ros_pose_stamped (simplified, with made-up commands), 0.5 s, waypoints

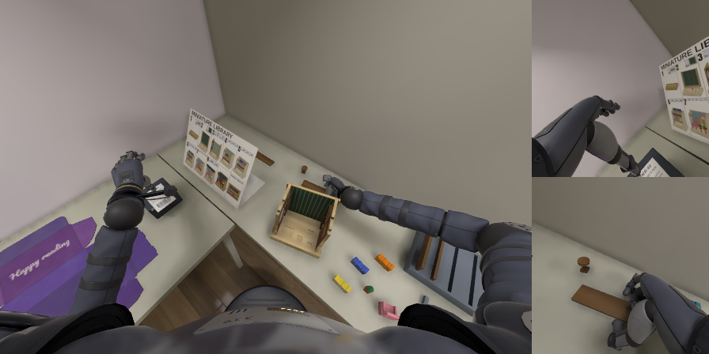R 566 -252 5, 23 38 -90, 86 -51 0, 30, tips 16 16 107, 16 78 108, 6 43 74, -10 41 66, -22 39 60. L 500 397 215, 58 27 -77, -69 -32 -64, 96, tips 15 12 123, 21 -106 124, 4 -106 125, -13 -107 122, -28 -104 102. Base. Head 0 52. Camera 125 0 671, 62 0 -79, 0 -100 0
right_pose: {position: {x: 0.5656, y: -0.2516, z: 0.0049}, orientation: {x: -0.846, y: -0.482, z: -0.198, w: 0.112}}
right_gripper: {position: 0.0296}
right_thumb: {thumb_x: 0.0158, thumb_y: 0.0159, thumb_z: 0.1070}
right_index: {index_x: 0.0159, index_y: 0.0775, index_z: 0.1077}
right_middle: {middle_x: 0.0063, middle_y: 0.0435, middle_z: 0.0745}
right_ring: {ring_x: -0.0096, ring_y: 0.0406, ring_z: 0.0662}
right_little: {little_x: -0.0216, little_y: 0.0390, little_z: 0.0601}
left_pose: {position: {x: 0.4998, y: 0.3972, z: 0.2150}, orientation: {x: -0.792, y: 0.505, z: -0.183, w: 0.289}}
left_gripper: {position: 0.0960}
left_thumb: {thumb_x: 0.0150, thumb_y: 0.0120, thumb_z: 0.1231}
left_index: {index_x: 0.0211, index_y: -0.1057, index_z: 0.1242}
left_middle: {middle_x: 0.0040, middle_y: -0.1062, middle_z: 0.1253}
left_ring: {ring_x: -0.0126, ring_y: -0.1069, ring_z: 0.1215}
left_little: {little_x: -0.0282, little_y: -0.1044, little_z: 0.1022}
base: {forward: 0.0000, left: 0.0000, turn_left: 0.000}
head: {pan: 0.001, tilt: 0.908}

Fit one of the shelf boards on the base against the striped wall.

right_pose: {position: {x: 0.5647, y: -0.2517, z: -0.0032}, orientation: {x: -0.846, y: -0.482, z: -0.198, w: 0.111}}
right_gripper: {position: 0.0239}
right_thumb: {thumb_x: 0.0166, thumb_y: 0.0205, thumb_z: 0.1069}
right_index: {index_x: 0.0164, index_y: 0.0730, index_z: 0.1077}
right_middle: {middle_x: 0.0064, middle_y: 0.0435, middle_z: 0.0746}
right_ring: {ring_x: -0.0098, ring_y: 0.0401, ring_z: 0.0654}
right_little: {little_x: -0.0212, little_y: 0.0383, little_z: 0.0596}
left_pose: {position: {x: 0.4997, y: 0.3975, z: 0.2150}, orientation: {x: -0.792, y: 0.505, z: -0.183, w: 0.289}}
base: {forward: 0.0001, left: 0.0000, turn_left: 0.000}
